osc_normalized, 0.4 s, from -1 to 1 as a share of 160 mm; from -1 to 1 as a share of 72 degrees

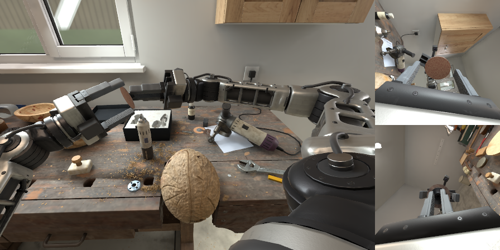R 460 -252 303, 49 87 6, 51 -23 -83, 16. L 462 -220 295, -9 -97 22, -26 24 94, 84. Camera 102 -65 444, 59 -62 -52, -73 -69 0

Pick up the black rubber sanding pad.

[0.000, 0.000, 0.000, 0.000, 0.000, 0.000, 1.00, -0.009, -0.043, 0.014, 0.000, 0.000, 0.000, -0.53]
